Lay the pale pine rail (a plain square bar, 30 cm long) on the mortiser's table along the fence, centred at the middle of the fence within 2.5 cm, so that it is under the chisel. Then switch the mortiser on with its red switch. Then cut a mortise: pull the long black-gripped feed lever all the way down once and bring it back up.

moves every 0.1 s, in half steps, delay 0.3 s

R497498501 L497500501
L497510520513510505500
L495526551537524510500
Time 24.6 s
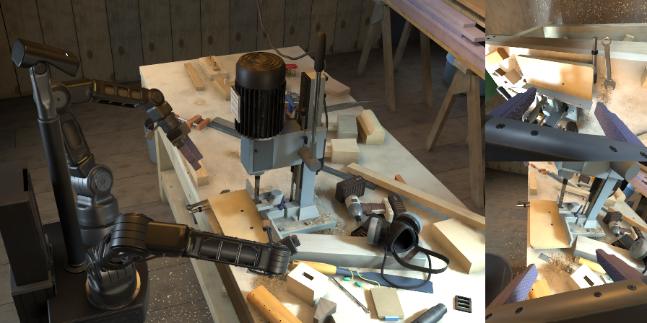C534 R525781560507561579588459524110e439717502 L466782667558577475499531595110e359702641

L494532572547536516500
L493532578548540521500
L491530577547540522500
L491528577545540524500
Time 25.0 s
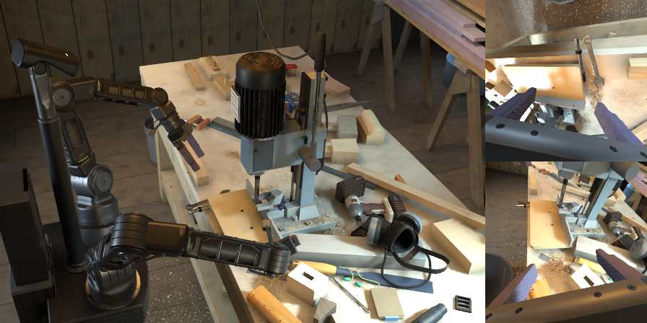C534 R525780560507561579588459524110e439717502 L465786677548586484514510598110e364702646

L491528577542542525500
L491530577539544528500
L491532575536544531500
L491534575535544535500
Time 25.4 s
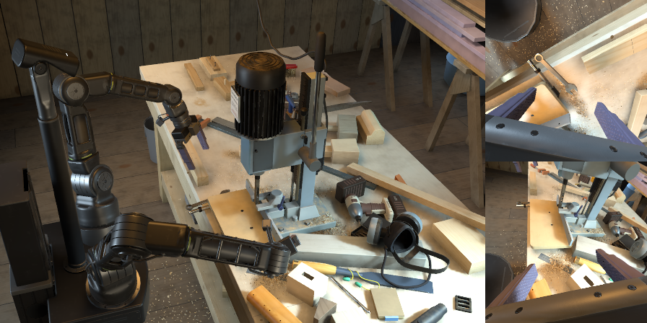C534 R525780560507561579588459524110e439717502 L464792692532595500541486590110e370702653

L491536571531544538500
L489540568527544539500
L489546564524544542500
L491550558523544544500
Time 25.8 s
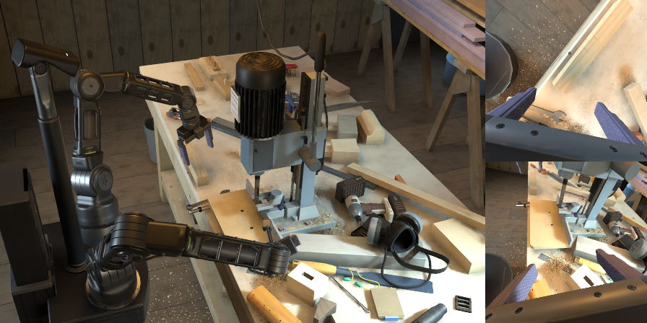C534 R525780560507561579588459524110e439717502 L463800709511598519574480565110e379705666

L493536540516532533500
L495514515507514515500
hold
L496500499
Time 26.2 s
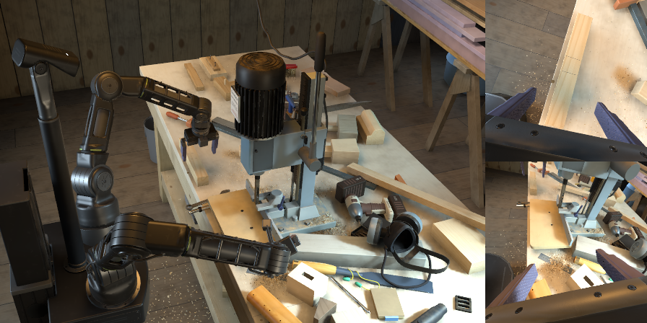C534 R526781560507562579588459524110e439717502 L461811723488593536595499533110e393714681

hold
L498500499
hold
L496498499
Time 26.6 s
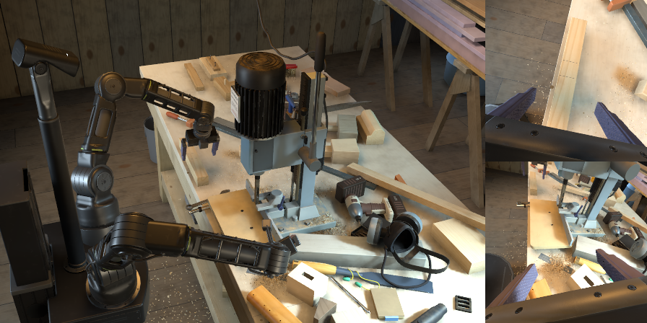C534 R525780560507561579588459524110e439717502 L461811723487592537595500531110e394715681

L496498499
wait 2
L490534511500500500460
L484570522
L485576526
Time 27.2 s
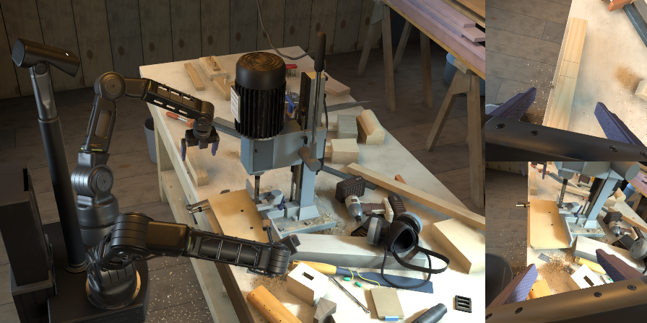C534 R525780560507561579588459524110e439717502 L461811723487592537595500531110e393715681

L488564523
L490548518501500498500
L494534513
L495518509
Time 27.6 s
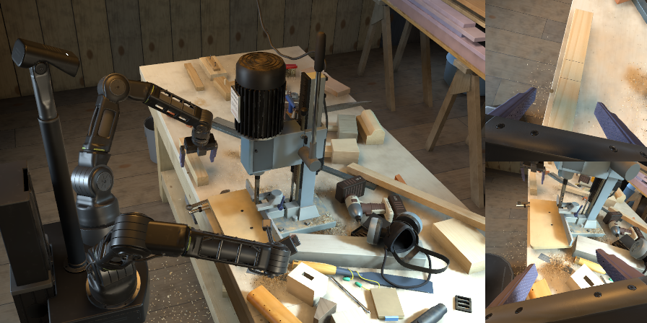C534 R525780560507561579588459524110e439717502 L458823727487592537595501532106e396718685

hold
hold
hold
hold
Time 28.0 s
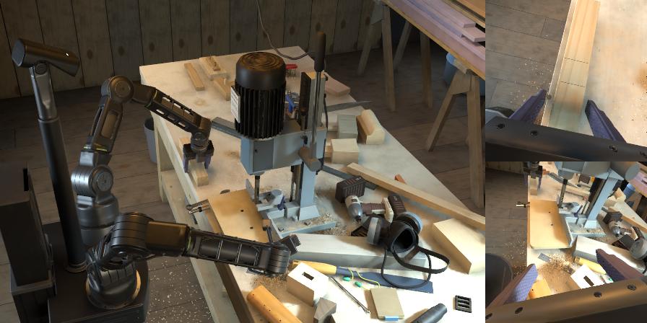C534 R525780560507561579588459524110e439717502 L457831730487592537595500532070e398721687

hold
L500498500
hold
L498498499
hold
L498498499
L498498499500500500460
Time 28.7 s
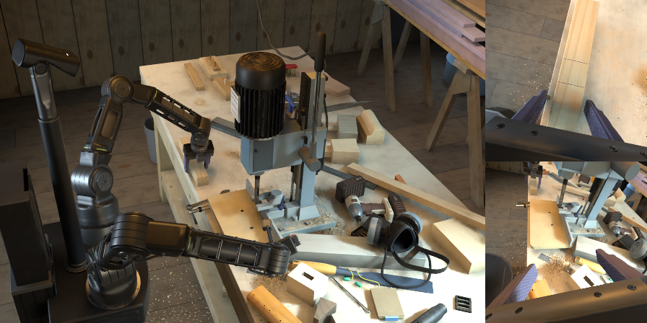C534 R525780560507561579588459524110e439717502 L457831730488592537595500532070e398721687

L498498499500500500460
L498498499500500500460
hold
L500500500500500500460
L500500500500500500460
L498498499500500500460
L498498499500500500490
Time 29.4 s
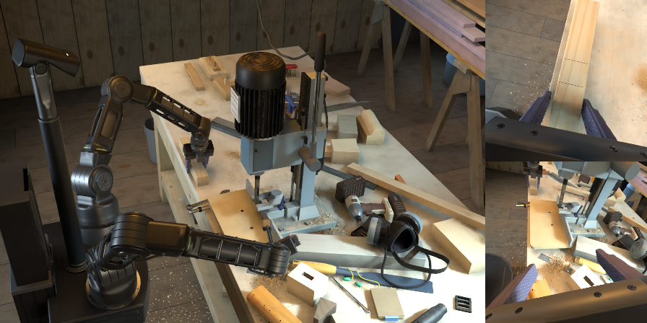C534 R525780560507561579588459524110e439717502 L457831730487592537595500532048e398721687

L498492499500500500490
L498464499500500500490e485490495
L497436501
L498448499
